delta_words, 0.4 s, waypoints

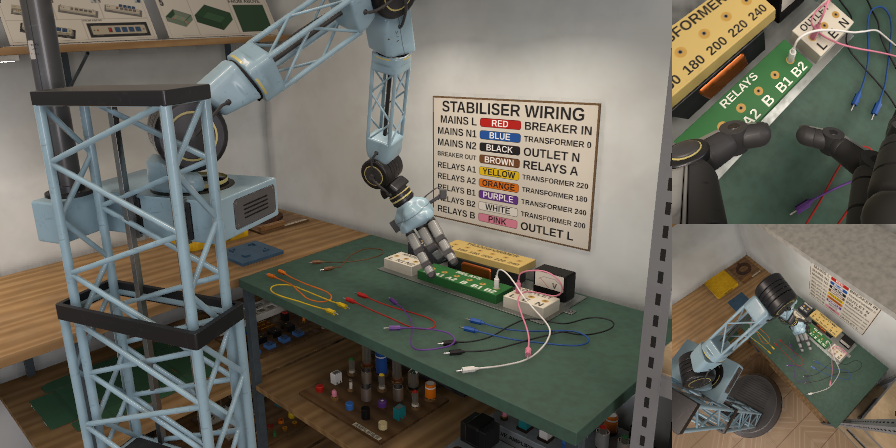R 251 555 1503, 54 83 -14, -15 -7 -99, 26, tips 0 -26 158, 30 122 160, 0 23 160, -30 125 157. Camera 1505, -1 29 96, 100 5 0

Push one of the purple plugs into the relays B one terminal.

R left 31 down 4 near 8 tipaway 5 cw 14 tipleft 21 close 1t500500500i500504496m500500500r500500500
